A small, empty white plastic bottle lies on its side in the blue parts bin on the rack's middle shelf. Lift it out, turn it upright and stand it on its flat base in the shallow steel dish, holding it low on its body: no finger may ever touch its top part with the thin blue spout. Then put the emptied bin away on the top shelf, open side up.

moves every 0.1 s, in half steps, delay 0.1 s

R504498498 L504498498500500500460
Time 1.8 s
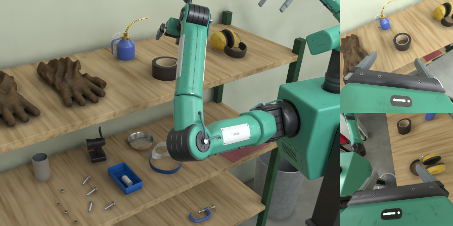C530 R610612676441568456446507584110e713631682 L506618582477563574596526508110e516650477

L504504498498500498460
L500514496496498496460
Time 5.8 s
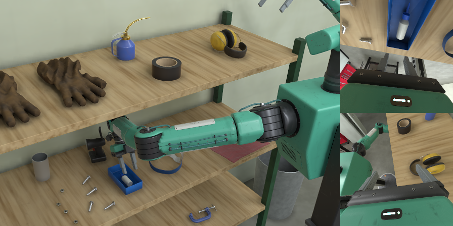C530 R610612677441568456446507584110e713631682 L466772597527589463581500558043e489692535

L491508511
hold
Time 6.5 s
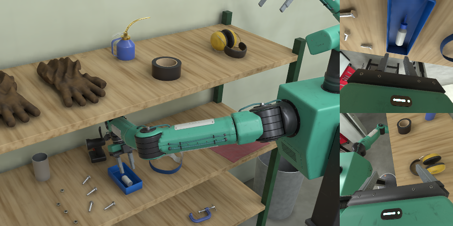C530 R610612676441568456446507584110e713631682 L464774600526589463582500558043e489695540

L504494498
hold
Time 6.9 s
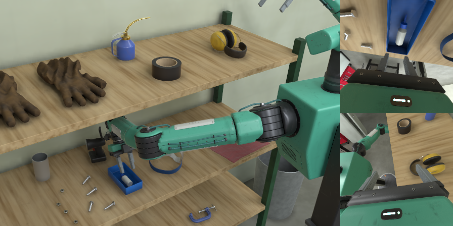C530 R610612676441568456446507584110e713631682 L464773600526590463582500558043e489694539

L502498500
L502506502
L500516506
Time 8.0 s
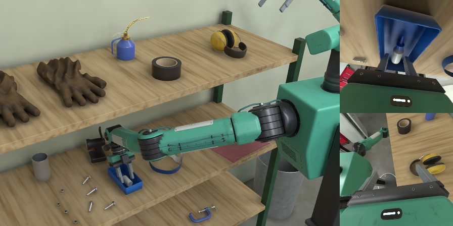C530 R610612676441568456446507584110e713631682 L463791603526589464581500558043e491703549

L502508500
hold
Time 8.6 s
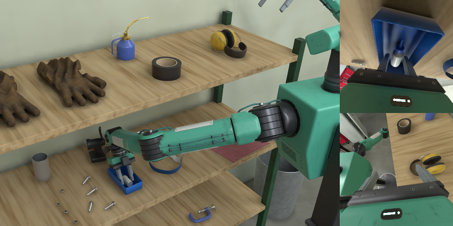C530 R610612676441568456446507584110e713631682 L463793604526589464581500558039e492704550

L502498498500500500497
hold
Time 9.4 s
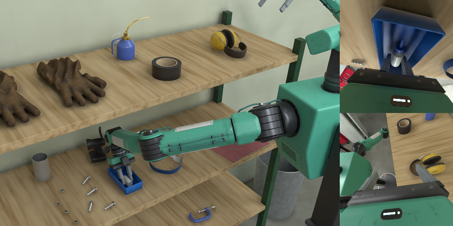C530 R610612676441568456446507584110e713631682 L463793603526589464581500558027e492705550

L502496500500500500497
hold
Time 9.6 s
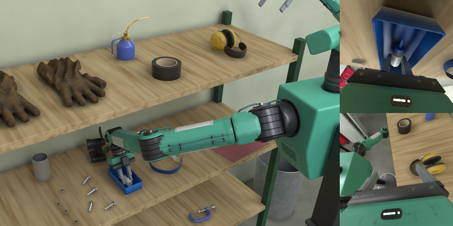C530 R610612676441568456446507584110e713631682 L462793603526589464581500558027e492704550

hold
hold
hold
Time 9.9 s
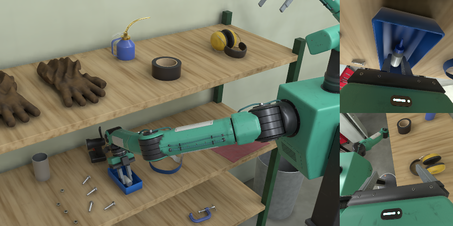C530 R610612676441568456446507584110e713631682 L462793604526589463581500558027e492704550

L504488498
L506476496
L508456494
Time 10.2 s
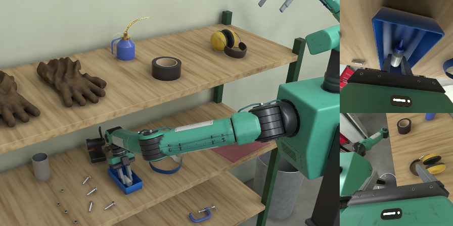C530 R610612676441568456446507584110e713631682 L463793603526589463581500558027e492704550

L509440491
L511432485
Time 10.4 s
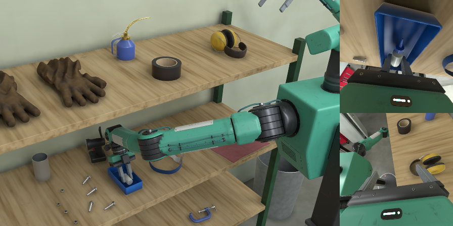C530 R610612677441568456446507584110e713631682 L463789603526589463581500558027e491702547

L513436483
L511450487
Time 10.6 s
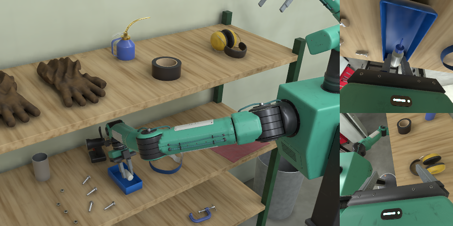C530 R610612676441568456446507584110e713631682 L464782602526589464581500558027e490699543

L509468491
L506484496500500500500
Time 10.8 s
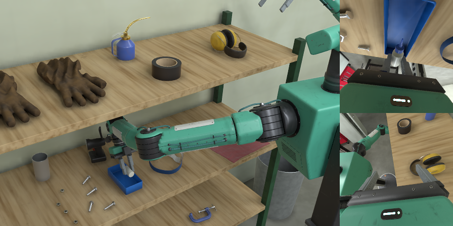C530 R610611676441568456446507584110e713631682 L465776600526590464581500558027e489696540

L504494498
hold
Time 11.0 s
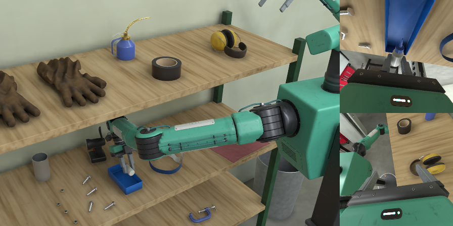C530 R610612676441568456446507584110e713631682 L465774600526590464581500558027e489695539

hold
hold
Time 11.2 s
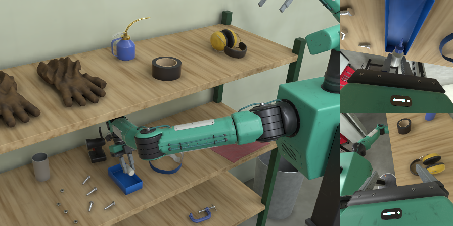C530 R610612676441568456446507584110e713631682 L465774600526589464581500558027e489695539

hold
L505498508504502500500
L505496522508504501500
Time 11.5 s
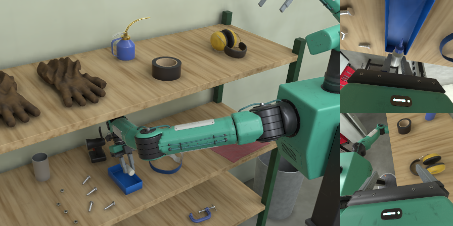C530 R610612676441568456446507584110e713631682 L465774600526590464581500558027e489695539

L509494544514506501500
L510494563518508501500
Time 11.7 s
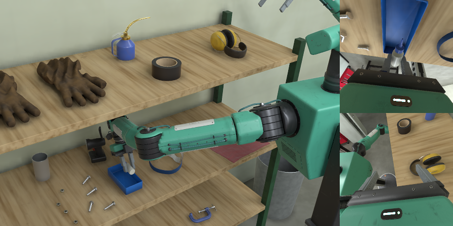C530 R610612676441568456446507584110e713631682 L466774603525591467582498557027e489695539

L513492579526510500500
L514488589530514502500
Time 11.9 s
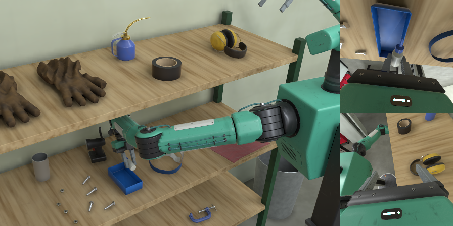C530 R610612676441568456446507584110e713631682 L467774610524593473584494553027e489696542

L514484591532514502500
L514482589534514502500
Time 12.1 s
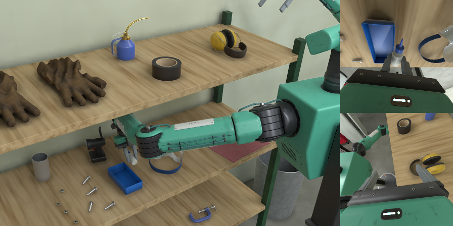C530 R610612677441568456446507584110e713631682 L468773621522596483587488548027e489697544

L511480585534514502500
L511478581534514504500
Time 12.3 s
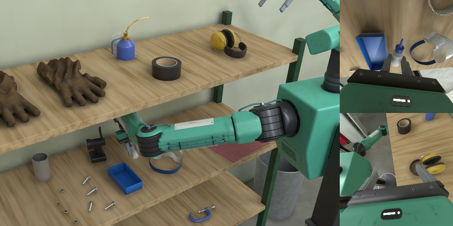C530 R610612677441568456446507584110e713631682 L469771630521597494589483542027e490697547

L509476576534514504500
L509476572534514502500
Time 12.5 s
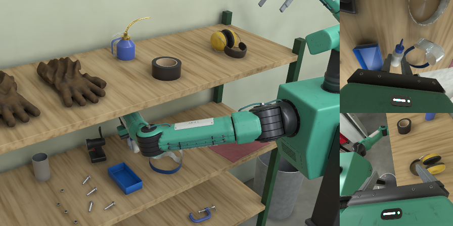C530 R610612676441568456446507584110e713631682 L470769639520598505592479535027e490698549

L508476568534514502500
L506476564534514504500
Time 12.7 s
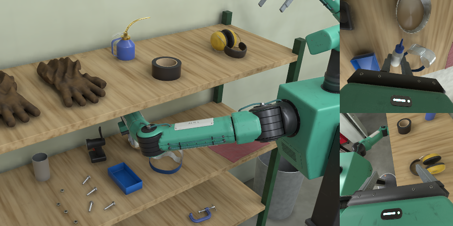C530 R610612676441568456446507584110e713631682 L470767647520597516593476527027e490699550

L506476560534516504500
L508476556532516504500e503504512
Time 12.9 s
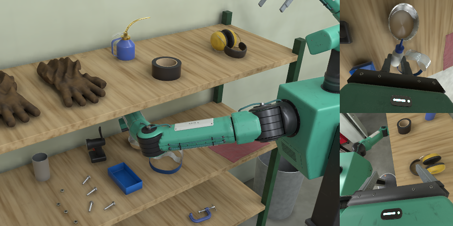C530 R610612676441568456446507584110e713631682 L471764653520594527595474518027e490700550

L507478554532514504500
L507482550534514506500
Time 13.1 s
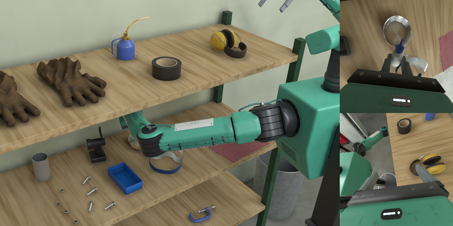C530 R610611676441568456446507584110e713631682 L471762659521591536596474510027e490700551

L507488546534514506500
L507490544532514506500
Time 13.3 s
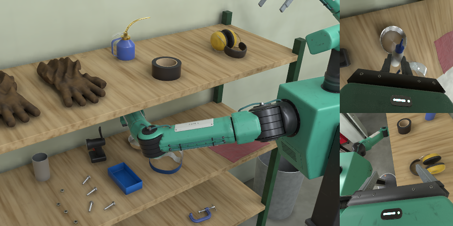C530 R610612677441568456446507584110e713631682 L472761665522586546597475501027e491701551

L507494542532514506500
L509500540534514506500
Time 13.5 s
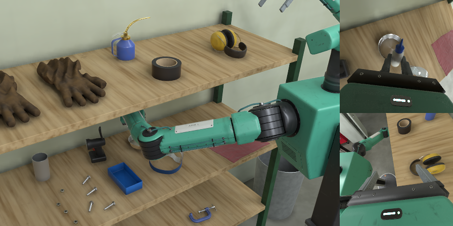C530 R610612676441568456446507584110e713631682 L472760670523580555597477493027e491703551

L508504536534512506500
L508508532532512506500
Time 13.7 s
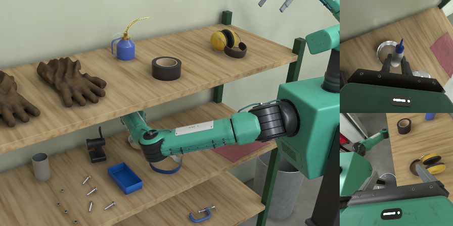C530 R610612676441568456446507584110e713631682 L473761674524573564597480485027e492706552

L508512528533512508500
L510518527535512508500
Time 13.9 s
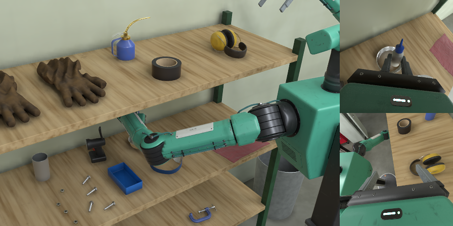C530 R610612676441568456446507584110e713631682 L473762677526566571597485479027e494710552

L510522523533512508500
L509528521531512508500
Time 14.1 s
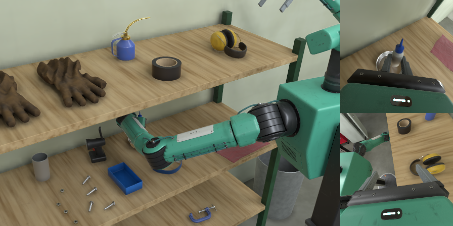C530 R610612676441568456446507584110e713631682 L474764680527557577596490473027e496715553

L509534515525510508500
L509538511518506507500
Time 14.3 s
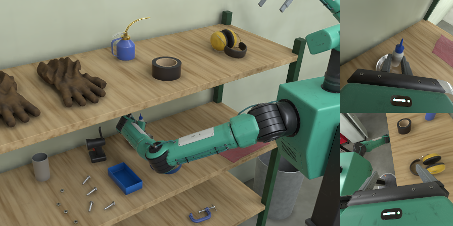C530 R610612676441568456446507584110e713631682 L475768683529549582595496468027e499720554

L506532506510502503500
L504524500
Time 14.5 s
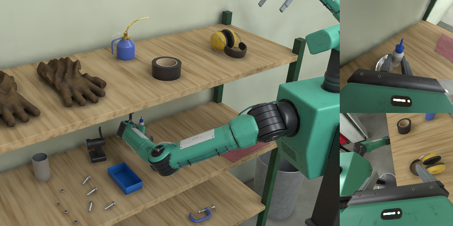C530 R610612677441568456446507584110e713631682 L475772684530545584594500467027e502725556

hold
L504500498
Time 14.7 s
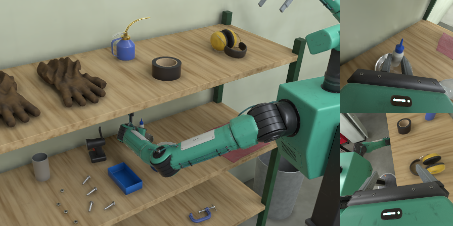C530 R610612677441568456446507584110e713631682 L475774684530545584594500467027e503727557

hold
hold
L502504500502500500500
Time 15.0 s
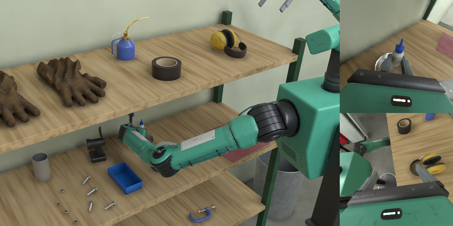C530 R610612676441568456446507584110e713631682 L475775684530545584594500467027e503727557

L502514502
L504528502502500498500
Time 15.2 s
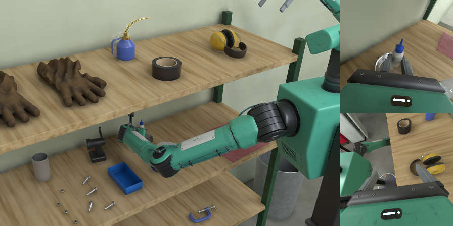C530 R610612676441568456446507584110e713631682 L475775684530544585594500467027e504728558

L504534500
L504536500502500500500
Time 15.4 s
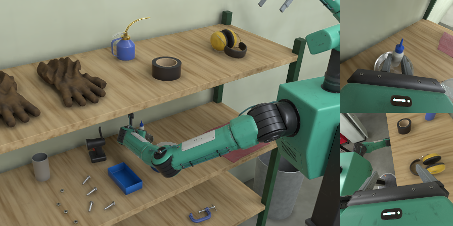C530 R610612676441568456446507584110e713631682 L475778684530544585594500467027e505729560

L504530500502500500500
L504522500
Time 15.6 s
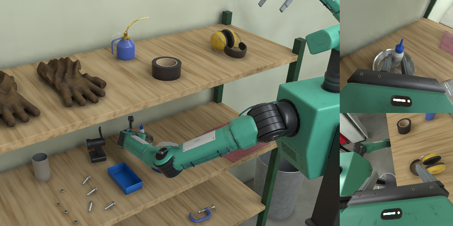C530 R610612677441568456446507584110e713631682 L475782684530543585594500467027e507731562

L502516498
L502512498
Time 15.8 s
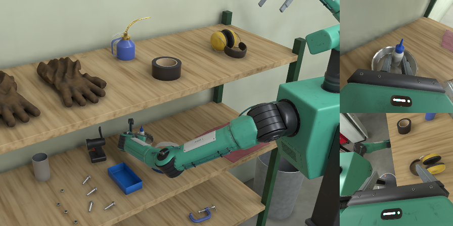C530 R610612677441568456446507584110e713631682 L475785684530542585594499467027e508733563

L504510498
hold
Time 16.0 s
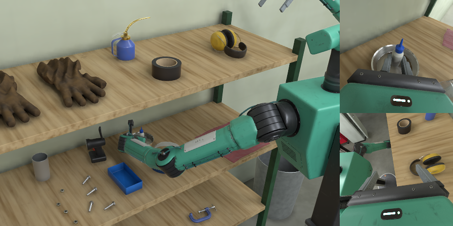C530 R610612676441568456446507584110e713631682 L475787684530542585594499467027e509733564

L504504498
hold
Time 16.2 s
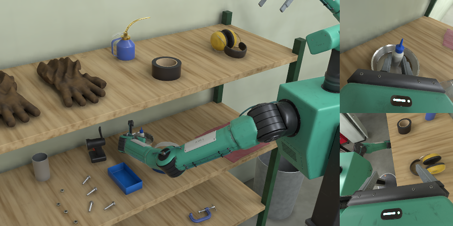C530 R610611676441568456446507584110e713631682 L475787684530542586594500467027e509733564

hold
L502500500500500500500
L502498500500500500514
